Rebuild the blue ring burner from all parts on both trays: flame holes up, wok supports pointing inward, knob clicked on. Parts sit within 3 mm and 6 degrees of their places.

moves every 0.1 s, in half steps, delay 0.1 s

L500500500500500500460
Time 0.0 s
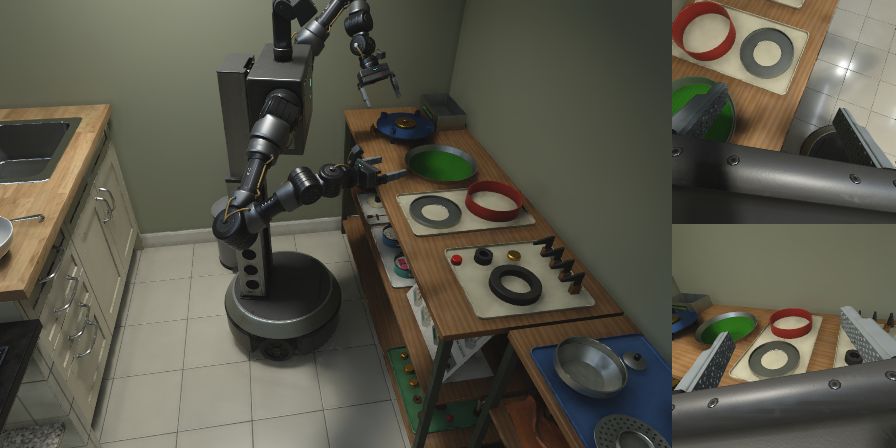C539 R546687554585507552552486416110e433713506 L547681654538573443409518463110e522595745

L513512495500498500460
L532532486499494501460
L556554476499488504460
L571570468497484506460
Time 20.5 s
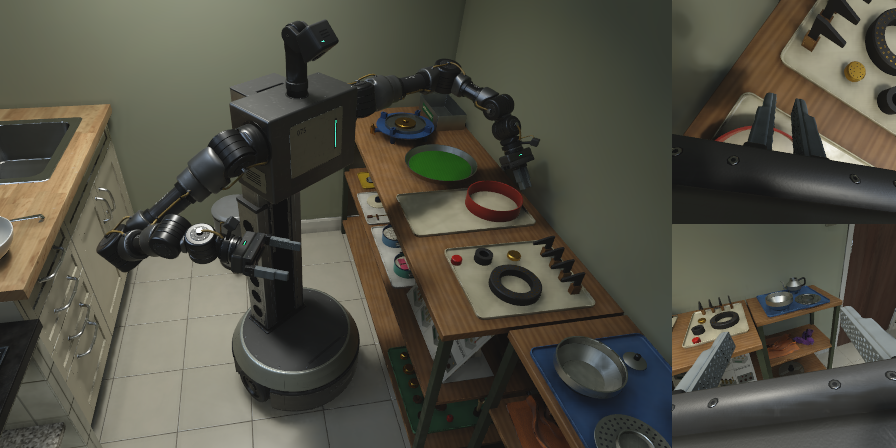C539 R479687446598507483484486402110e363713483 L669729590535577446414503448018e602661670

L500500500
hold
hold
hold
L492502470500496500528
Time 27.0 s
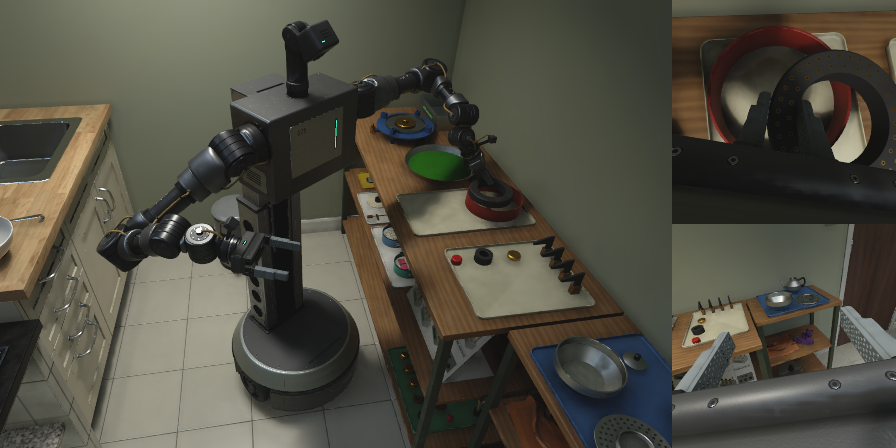C539 R479687446598507483484486402110e362713483 L649740623563577493488501401028e589666686

L468492621496474499500e404518572
L468492621496474499500e401516563
L462494621497476500500e398514558
L458490620496476499500e394514554
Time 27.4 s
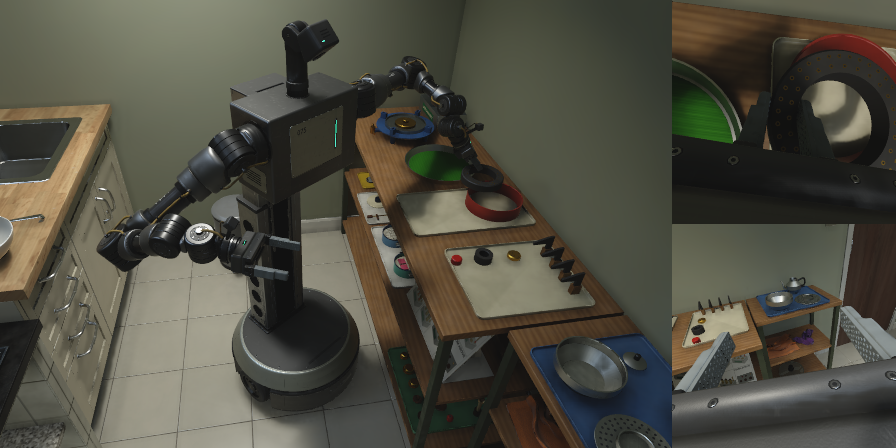C539 R479687446598507483484486402110e362713483 L643740647564577504505501400028e572669699

Re500500500 L454490619497474497500e394512548
L451490619497474497500e391512540
L451490613497474497500e395506532
L446496615497476500500e396510525
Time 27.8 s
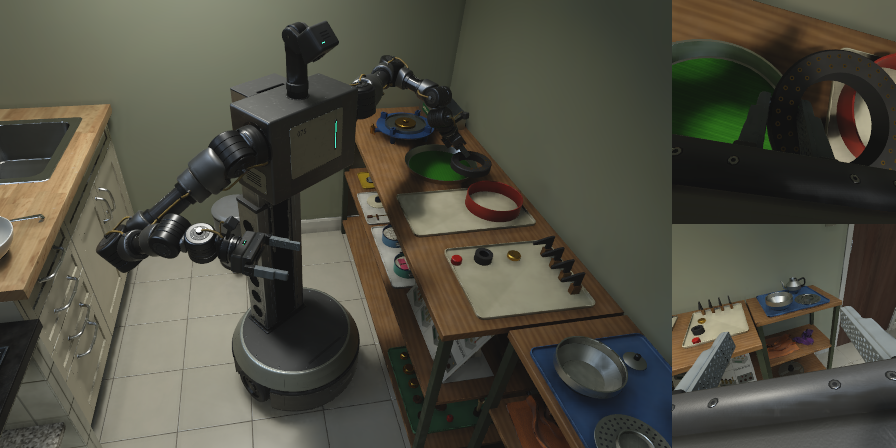C539 R479686446598507483484486402110e362712483 L635739671563577514522501402028e553671708

L444490612497476497500e394504521
L441490609497476497500e397502515
L438490609497474497500e400500513
L435490609497474497500e402504504
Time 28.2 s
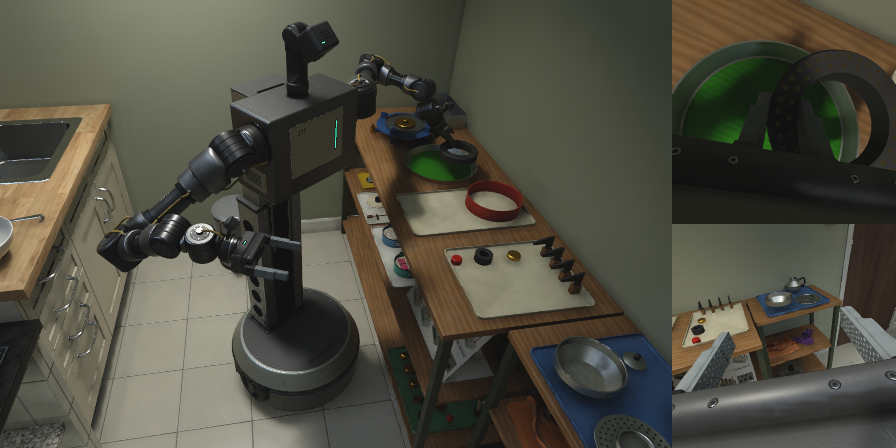C539 R479687446598507483484486402110e362713483 L623739696559577526539501408028e529671713

L432494609497476497500e407500500
L435492606497476497500e415500497
Re500500503 L434492608497476497500e426480496
L436490605497476497500e442446497
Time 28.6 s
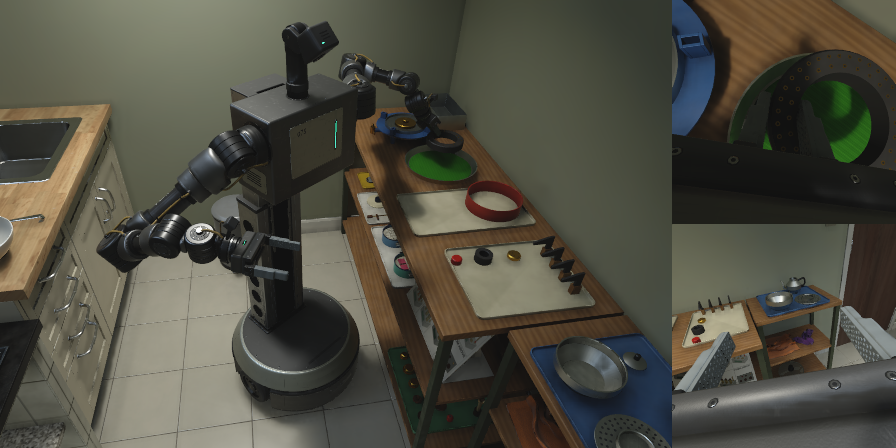C539 R479687446598507483484486402110e362712483 L610739718553577535554501416028e513670713

L432494606499476499500e459420497
L433490605500476497500e480400495
L431490608500476497500e493406493
L431490608498476496500e500420492
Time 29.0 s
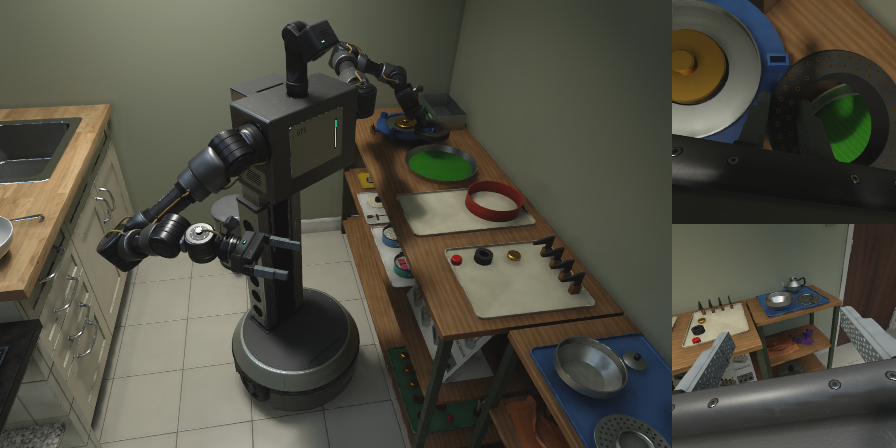C539 R479687446598507483484486402110e363713483 L598739739547577543567501426028e509653712

L432490606497476497500e508436491
L432492604497476497500e521444492
L433494605500476497500e534452493
L436498602500476497500e527476498
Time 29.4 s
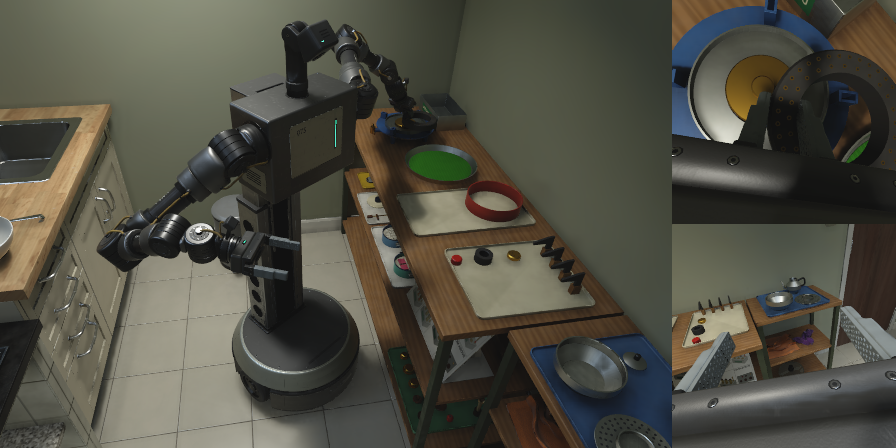C539 R479687446598507483484486402110e363713483 L585739761539577550578500438028e513641711

L448512581500482497500e513510504
L463522553498488496500
L479520522498494496500
L493504504
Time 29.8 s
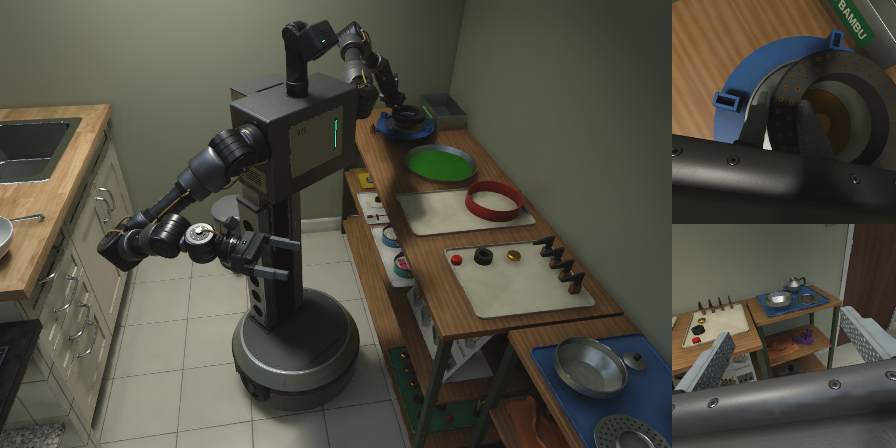C539 R479687446598507483484486402110e363713483 L576742775533577554584501446028e516643711

hold
hold
hold
hold
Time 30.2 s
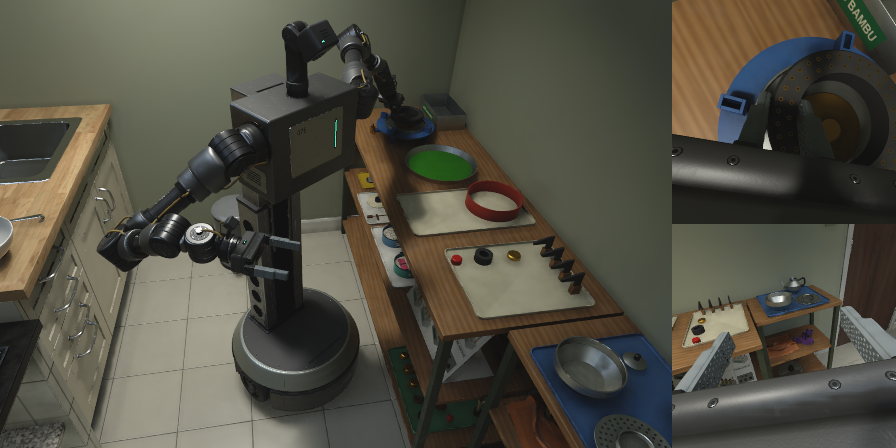C539 R479687446598507483484486402110e363713483 L575743776533577554585501447028e516645712

L498492496498500493500
hold
L497490494
hold
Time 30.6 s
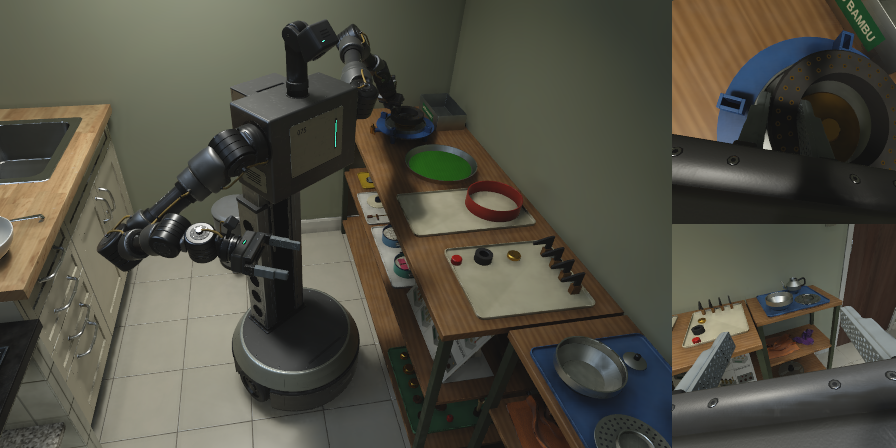C539 R479687446598507483484486402110e363713483 L575743776534577554585500447028e515645712

L497492497
hold
hold
L494500492497500494500
L493510487494500494500
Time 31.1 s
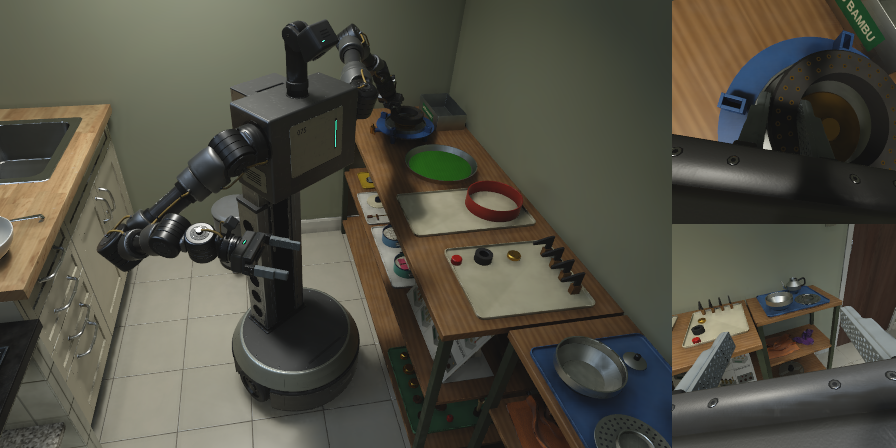C539 R479687446598507483484486402110e363713483 L575743776534577554585500447028e515645712

L493518487
L497520494
L500522497
L500520497
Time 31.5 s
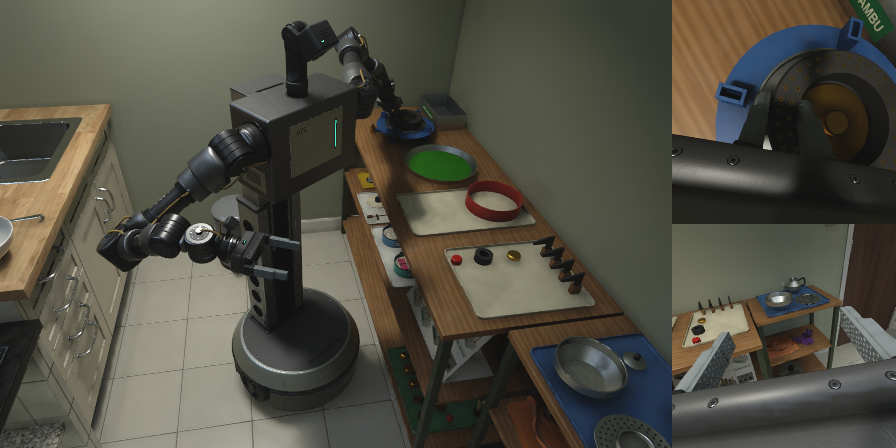C539 R479687446598507483484486402110e363713483 L574748775534578553585498447028e514647712

L498510496
hold
hold
hold
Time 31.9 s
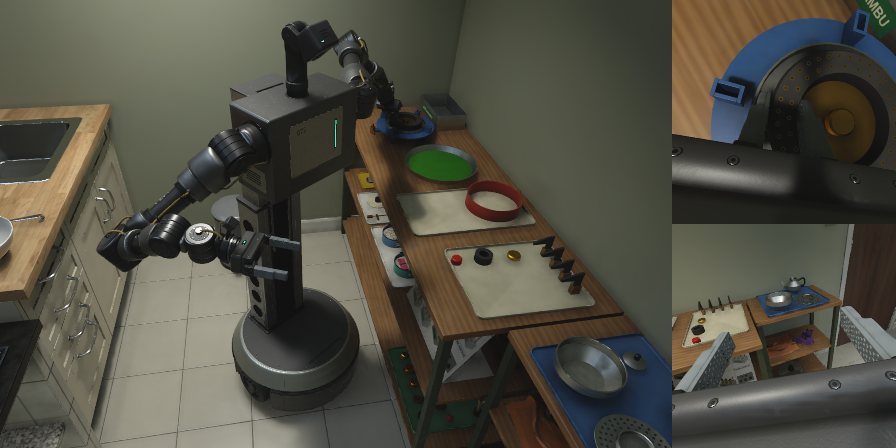C539 R479687446598507483484486402110e363713483 L574750775535577553585498447028e514650712

L499500499500498500514
hold
hold
hold
L501496499
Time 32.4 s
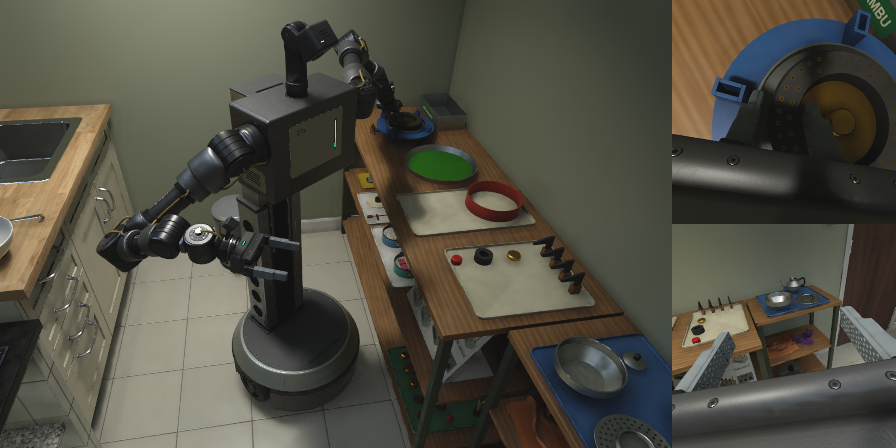C539 R479687446598507483484486402110e363713483 L574750775534577553585499448042e514650713

L506472494500502500500
L511448483500506500484
L531446452500514500500
L550462421500520500500e519442488
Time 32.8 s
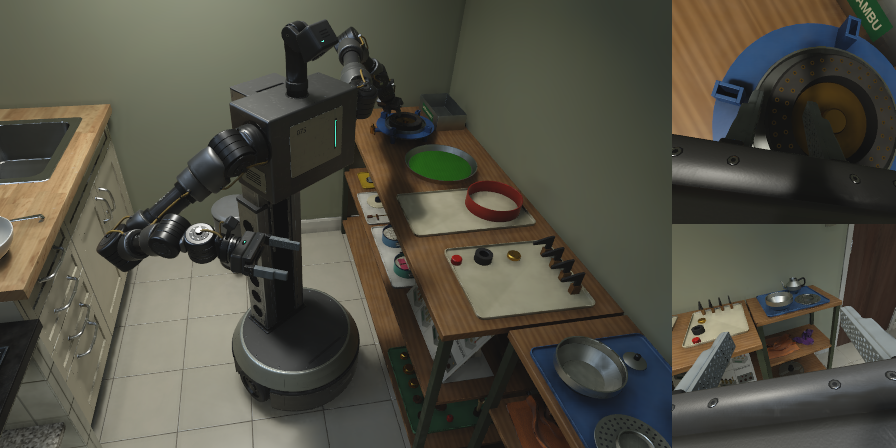C539 R479687446598507483484486402110e363713483 L575745773535577553585498447042e514646712

L564482401500526500500e539452490
L568494396500528500500
L569500395500528500500
L568498396500526500500
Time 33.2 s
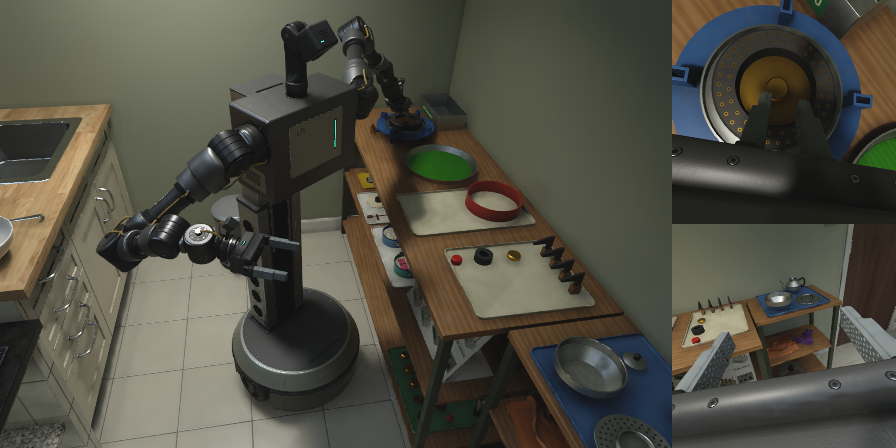C539 R479687446598507483484486402110e363713483 L588740754544577546574499432026e521636710

L567496395500526500500
L567496395500528500500
L567498395500528500500e534502499
L568498396499528499500e537506499
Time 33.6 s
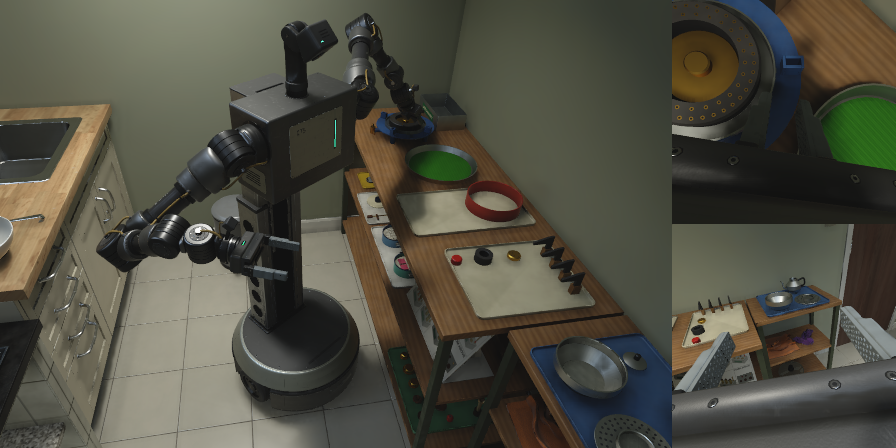C539 R479687446598507483484486402110e363713483 L601740733551577538560499420026e528634709

L568498396499528499500e544506497
L565498396500528500500e552504494
L565498394501528499500e552508494
L565496394501526499500e558510491
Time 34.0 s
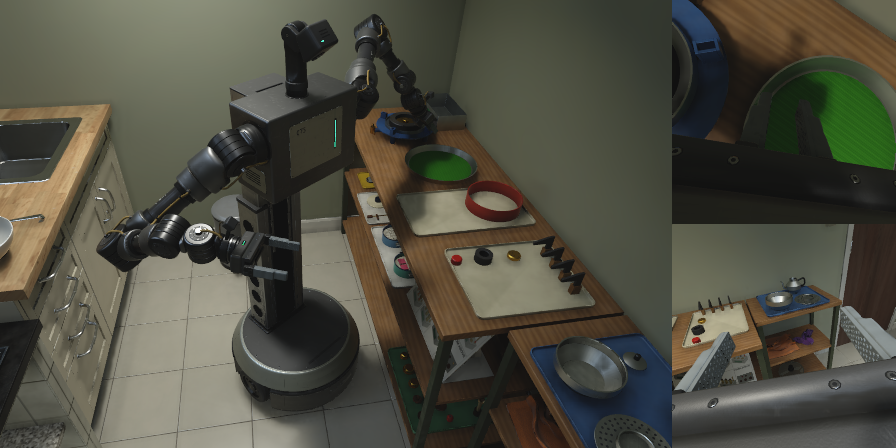C539 R479687446598507483484486402110e363713483 L612739715557577528546499411026e535635708

L565496396500526500500e559512490
L567496395500528500500e561516489
L567498395500528500500e561520489
L564498395500528500500
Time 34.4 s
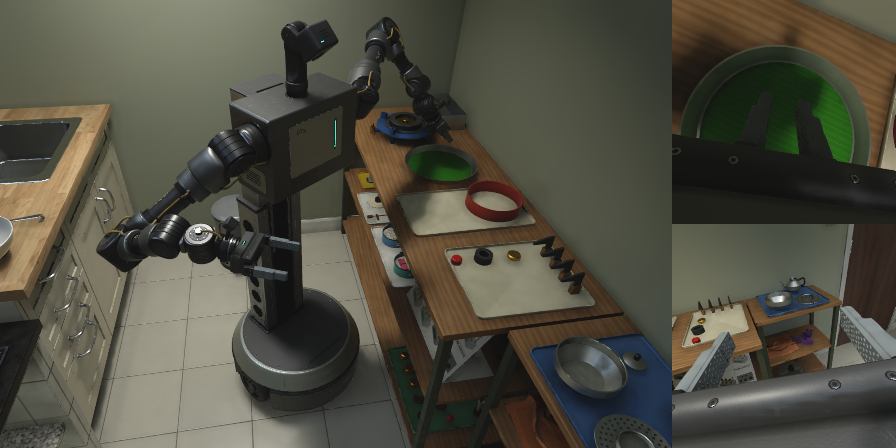C539 R479687446598507483484486402110e363713483 L625739694561577518529499404026e547637707

L565496394500526500500
L564498395500526500500
L564498395500526500500
L564498395500528500500
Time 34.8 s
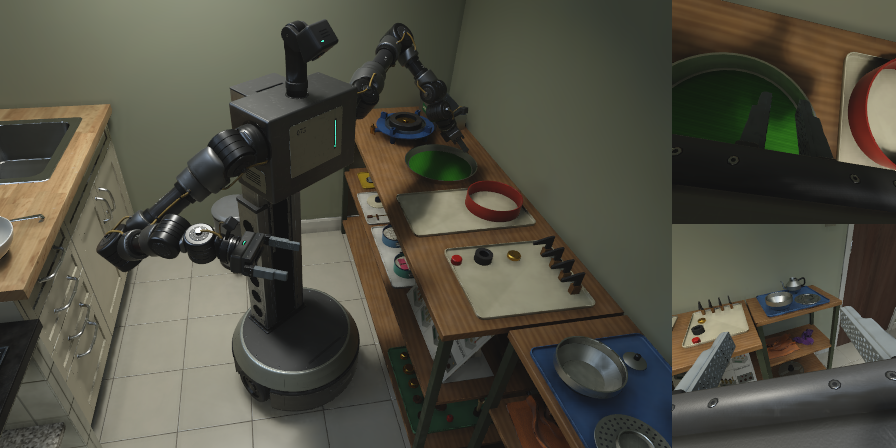C539 R479687446598507483484486402110e363713483 L638738673564577507511499401026e560642703

L564496395500528500500e557542477
L561496398501526499500
L553496412500522497500
L539498432500516500500
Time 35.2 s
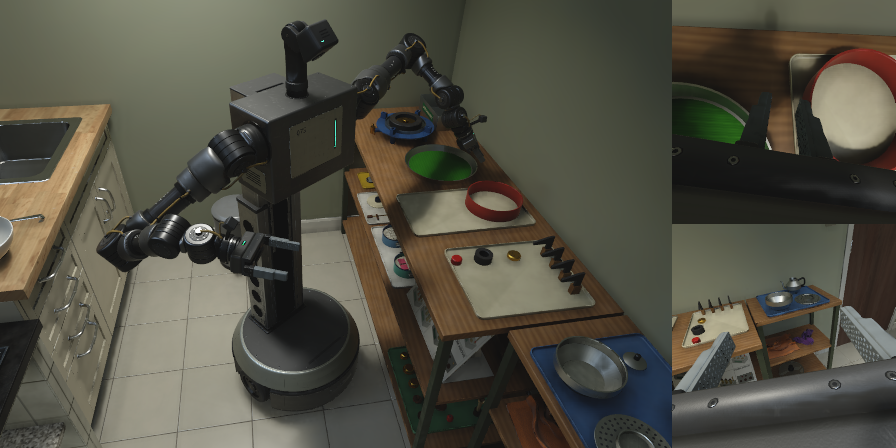C539 R479687446598507483484486402110e363713483 L651738653564577495493500400026e572650698

L522498463500510500500
hold
hold
hold
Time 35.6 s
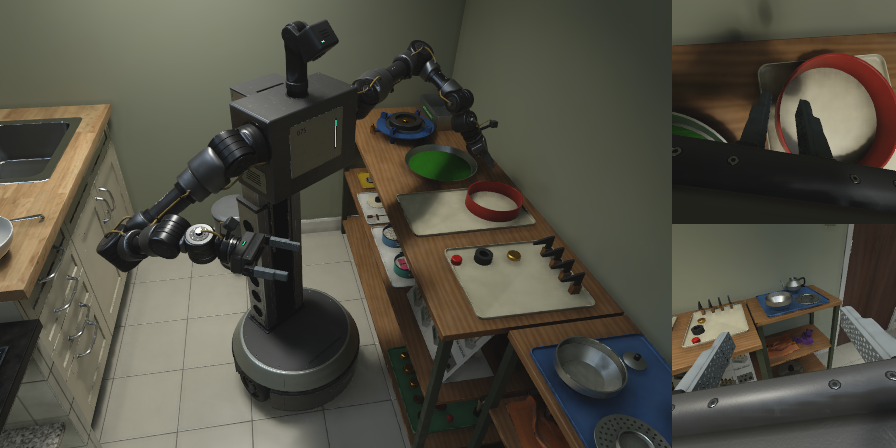C539 R479687446598507483484486402110e363713483 L656738644563577490484500401026e578653695

hold
hold
L501502501
hold
hold
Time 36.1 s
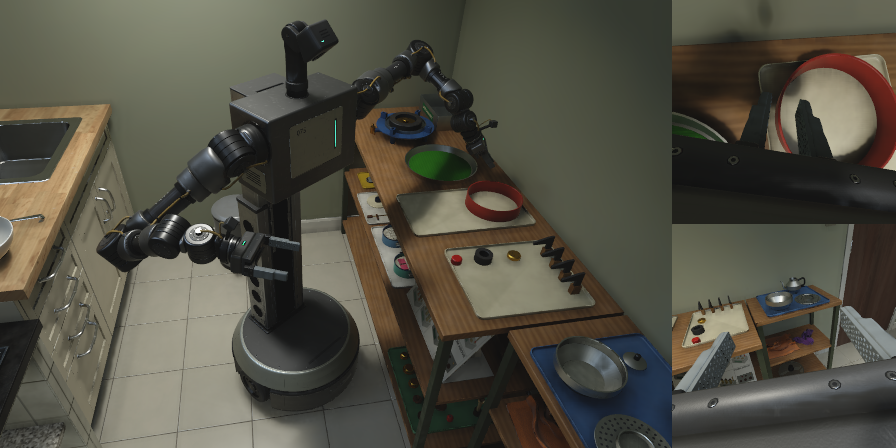C539 R479687446598507483484486402110e363713483 L656738644563577490485500401026e578653695

hold
L513528495
L522556491
L524580492
L518584495
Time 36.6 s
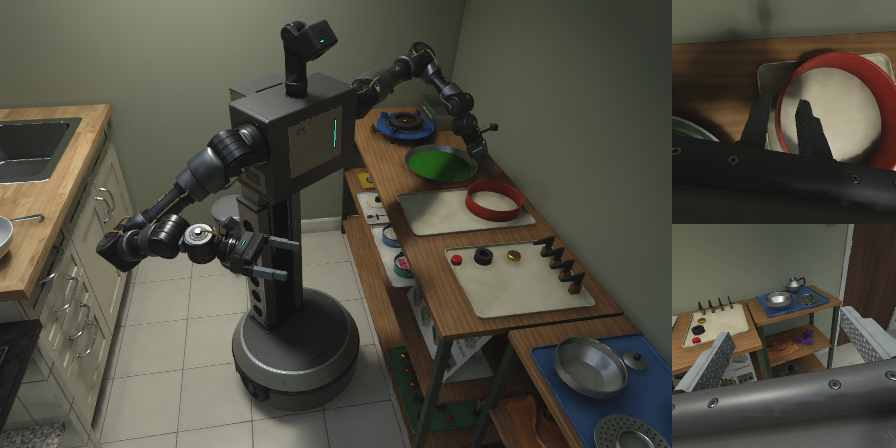C539 R479687446598507483484486402110e363713483 L659745643563577490484500401026e583657691

L513572498
L511552497
L507526498
hold
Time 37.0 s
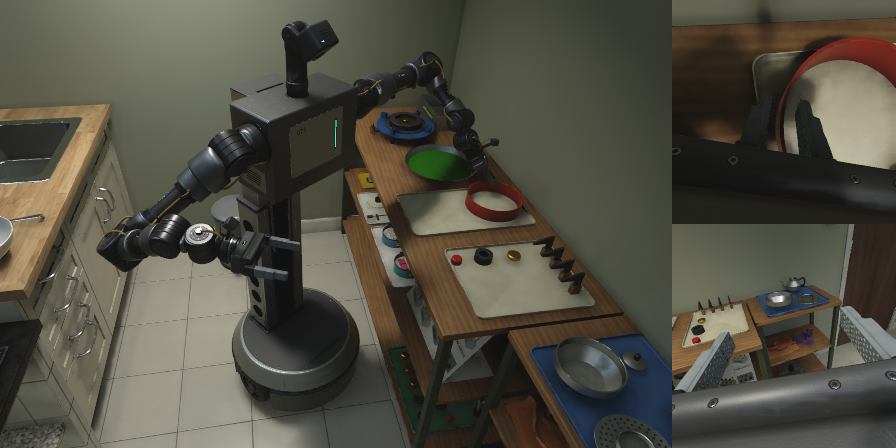C539 R479687446598507483484486402110e363713483 L662758643563577490485500401026e587663688

L500502500
L500500500500500500474
hold
hold
hold
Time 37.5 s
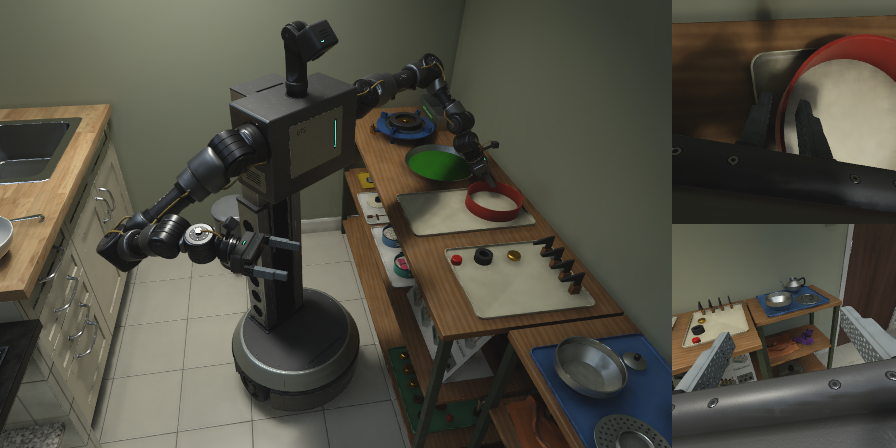C539 R479687446598507483484486402110e363713483 L662758642563577490484500401026e587663687

hold
hold
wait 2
L494472506
L489444517500496500500
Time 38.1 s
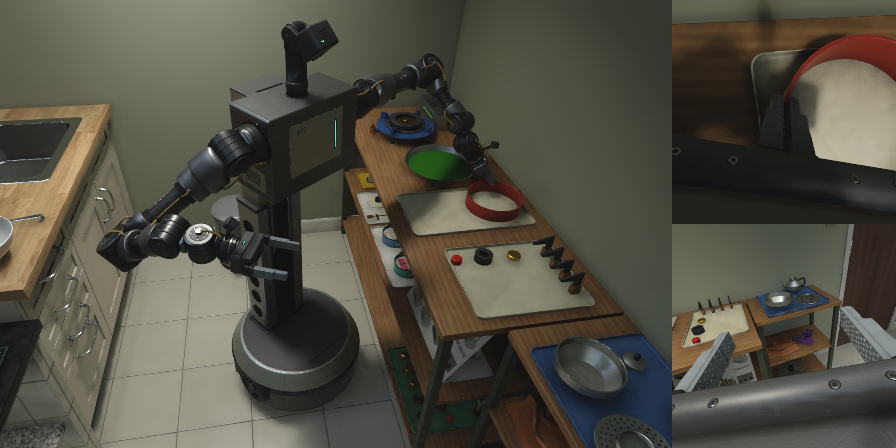C539 R479687446598507483484486402110e363713483 L662758642563577490484500401004e588663687

L473430543499484499500
L452438568496474499500e443452543
L437454589497466500500
L433470597497464500500
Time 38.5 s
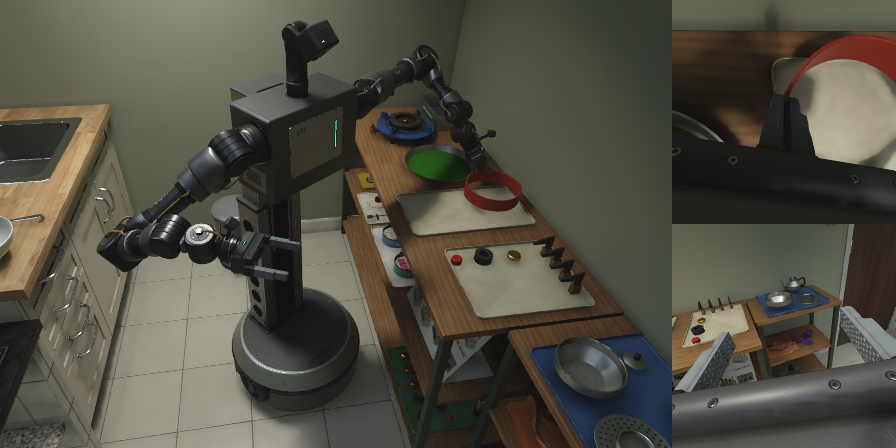C539 R479687446598507483484486402110e363713483 L655746652565576498496500400004e577653695

L432484601499464501500
L432488601499464501500
L432488598500464500500e448462523
L429488598499464499500e447466521
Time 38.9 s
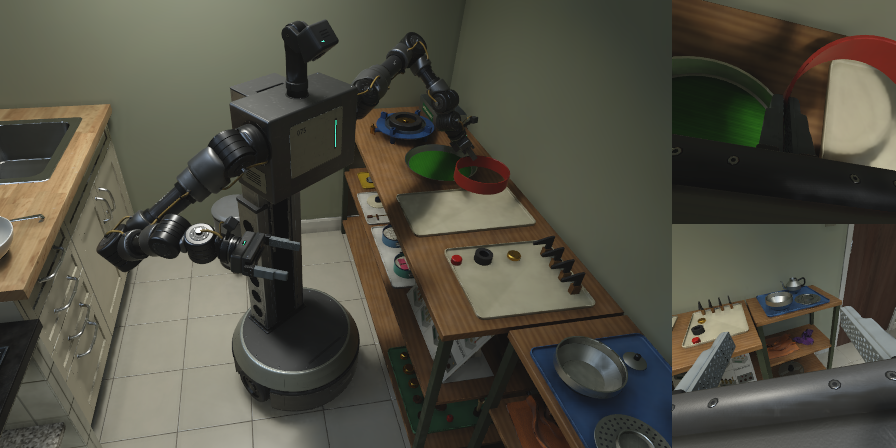C539 R479687446598507483484486402110e363713483 L642743672563577514521500402004e567645700

L429486598499464499500e447466518
L428486600497462500500e448464514
L426486598499462501500e451466511
L428488597500464500500
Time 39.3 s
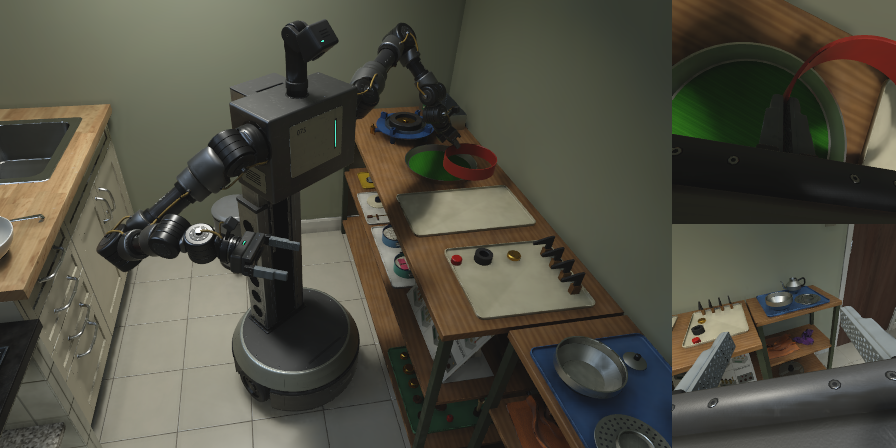C539 R479687446598507483484486402110e363713483 L630741689558577527543500409004e559639703

L426486595500464500500
L425486597499464499500
L425486594499464499500e449474507
L422488594499462499500e449478507
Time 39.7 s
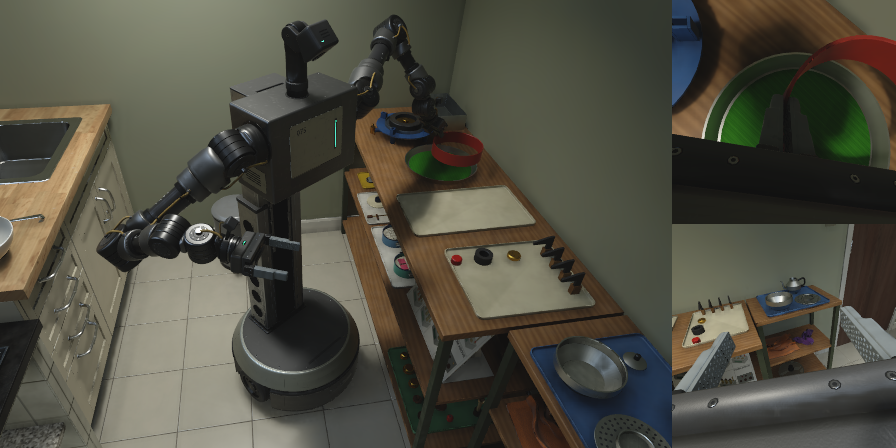C539 R479687446598507483484486402110e363713483 L615739708549577541564500423004e551633704

L422486591499462499500e455480504
L422486591499464499500e456480503
L420486593500464500500e459482502
L419486591500464500500e459486502
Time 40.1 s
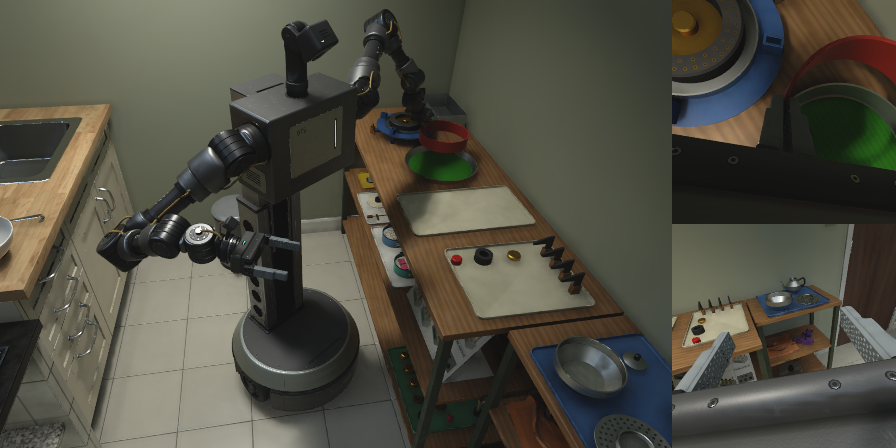C539 R479687446598507483484486402110e363713483 L600737727537577552581500441004e542629705

L419486588499462499500
L419486588499462499500
L417486590500462497500
L417486590501464499500
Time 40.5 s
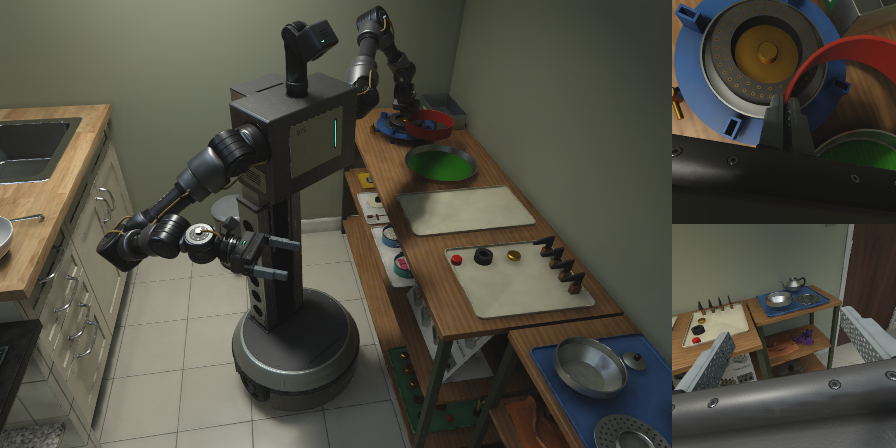C539 R479687446598507483484486402110e363713483 L584735745523577559593500464004e535626705

L417488587500464500500
L422494583500466500500e473512508
L439510564500472497500
L460524542500482497500
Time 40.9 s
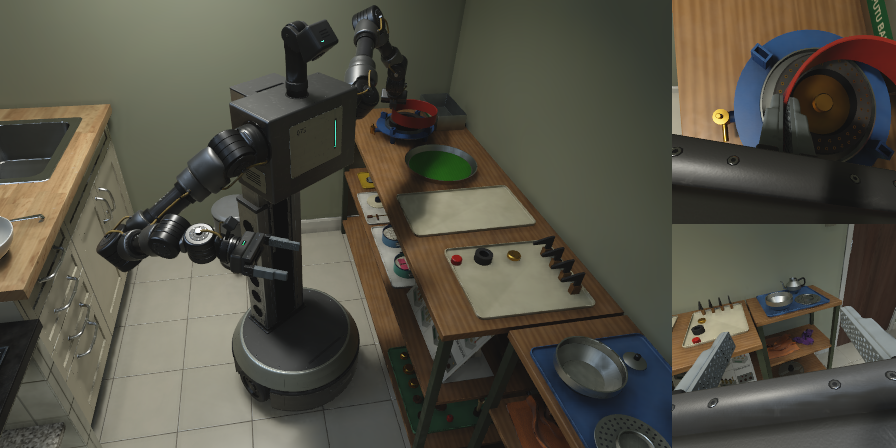C539 R479687446598507483484486402110e363713483 L568733762507577563599501488004e531626706

L481520520500492497500
hold
hold
hold
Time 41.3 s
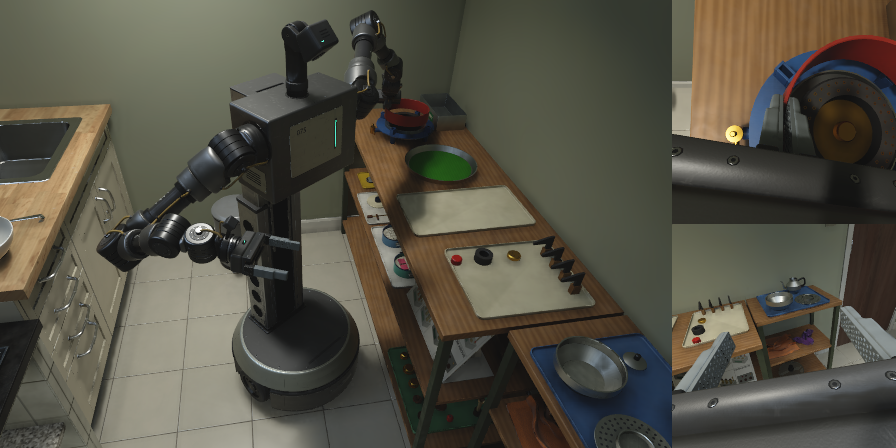C539 R479687446598507483484486402110e363713483 L562737768502577564600501497004e529631708

hold
hold
L501508499501500496500
L500518497503500494500
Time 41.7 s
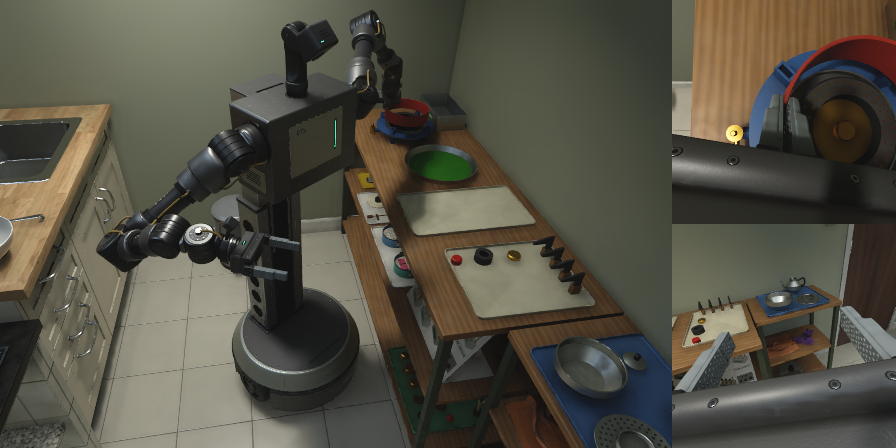C539 R479687446598507483484486402110e363713483 L562737768502577564600501496004e529631708

L498524496
L499524499501500496500
L500526500
L501526499
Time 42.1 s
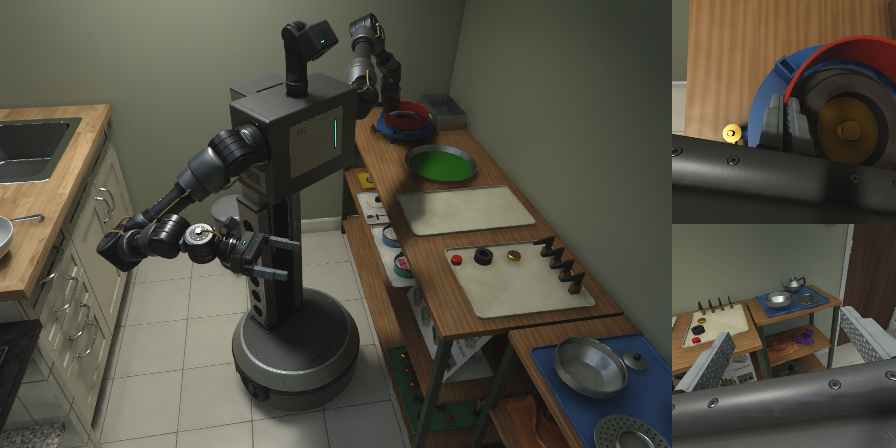C539 R479687446598507483484486402110e363713483 L562741768503576564600499496004e529634709

L501526499
L501522499
L500514500
L500504500
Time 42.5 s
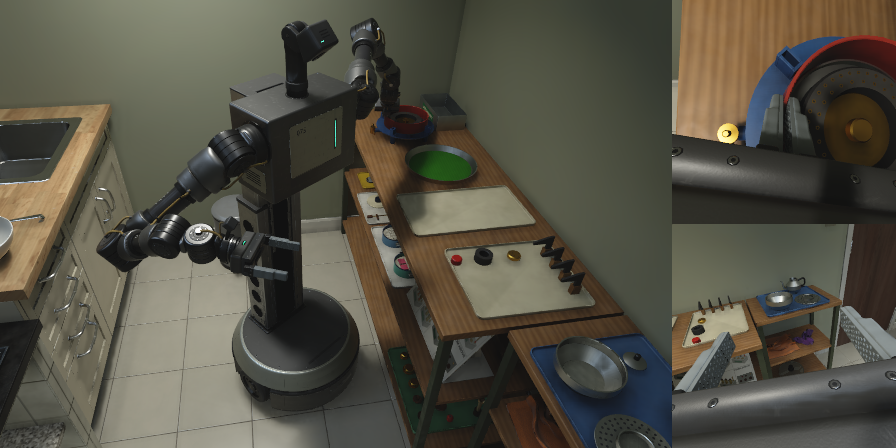C539 R479687446598507483484486402110e363713483 L562746768504576565600498496004e530638710

hold
hold
L500502500500500500512
hold
hold
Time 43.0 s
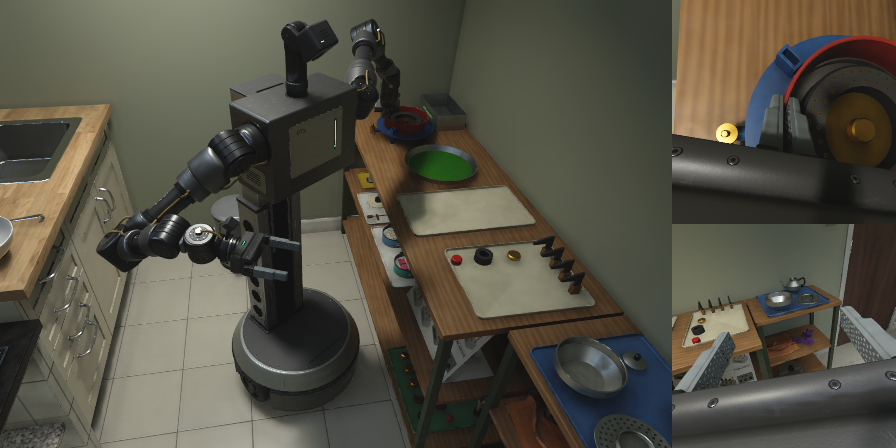C539 R479687446598507483484486402110e363713483 L562747768504576565600498496004e530639710

hold
L500494500
L501466499
L507438490500502500540
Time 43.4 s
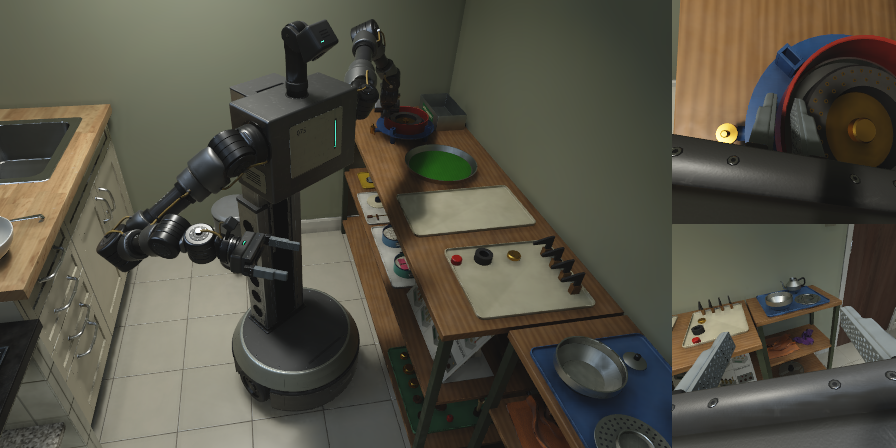C539 R479687446598507483484486402110e363713483 L562746768504576565600498496016e530637710

L530432462500514500540
L558446433500526500540
L577470413500536500533e508464486
L585490404500540500500e514482491
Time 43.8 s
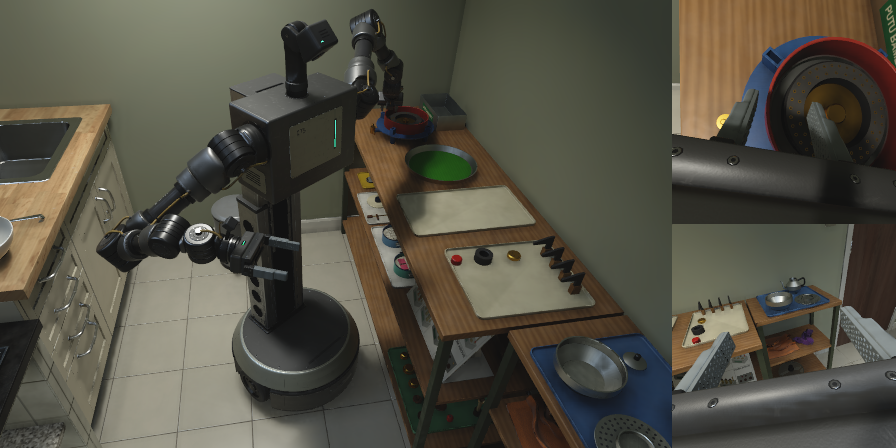C539 R479687446598507483484486402110e363713483 L567736761509576564599498488056e530628707

L585504404500540500500e521496495
L585508402500540500500e531502496
L585508402500540500500e532506498
L584506400500540500500e535508498
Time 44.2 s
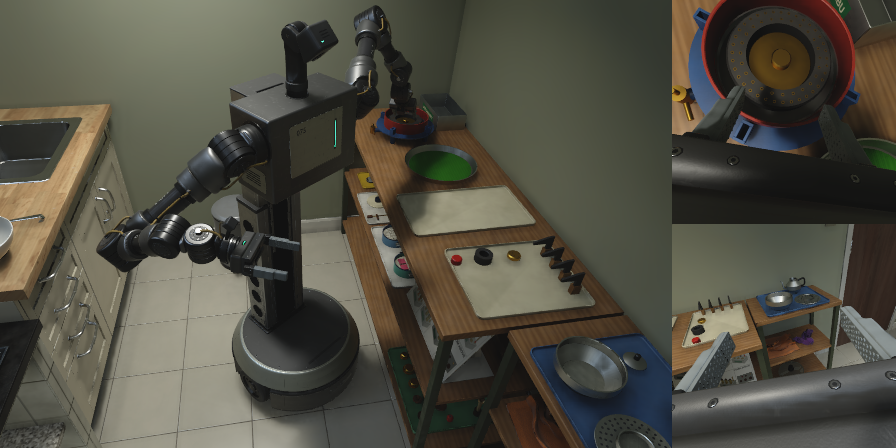C539 R479687446598507483484486402110e363713483 L584735743525576560593499462078e534626705

L584506400500538500500e537512499
L584508400500538500500
L585508399500540500500
L582508399500540500500
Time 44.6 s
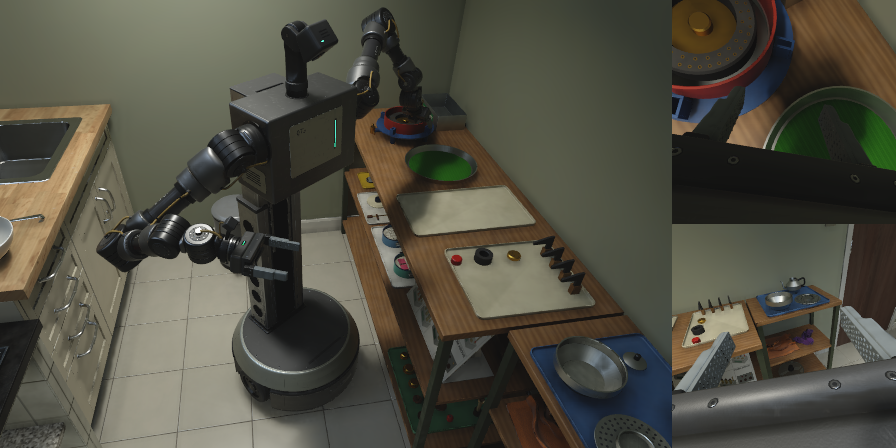C539 R479687446598507483484486402110e363713483 L600736723540576551580499439078e542628705

L579506396499540499500
L575508395499540499500e542530496
L571508391500540500500e541532498
L566508386500542500500
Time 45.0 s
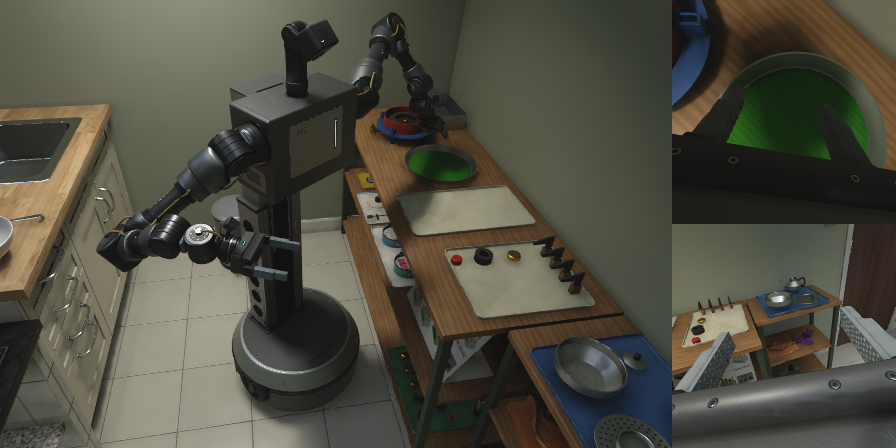C539 R479687446598507483484486402110e363713483 L616737703552576539560499420078e551632704

L559506385500542500500
L553508380500542500500
L548508377500540500500
L542506374499540499500
